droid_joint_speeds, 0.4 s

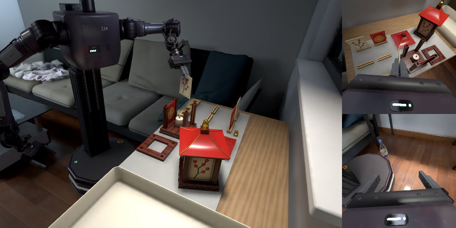R joints -43 48 -29 61 3 53 -166, 102 -365 523, 58 58 -57, 71 -71 0, 110. L joints 92 77 -86 128 -55 -25 -58, 538 244 994, 73 -14 -67, -19 -98 0, 2. Torso joints 664. Base. Camera 1162 -515 1338, -60 63 -50, 70 71 5

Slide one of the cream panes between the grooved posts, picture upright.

[0.00, 0.00, 0.00, 0.00, 0.00, 0.00, 0.00, 0.00, 0.43, -1.01, -0.20, -0.23, -1.02, -0.39, 1.64, 1.00, 0.000, 0.000, 0.000, 0.000]
